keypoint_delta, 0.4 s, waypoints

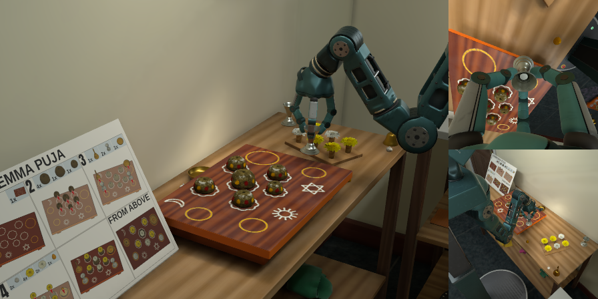R 231 614 1557, 0 100 0, 78 0 -63, 28, tips 0 -21 152, 19 11 152, -21 12 152. Base. Camera 763, 1 40 92, 100 -3 0

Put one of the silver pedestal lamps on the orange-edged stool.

R502502431510500487492500512t500508497i489494495m509495496 B500500500
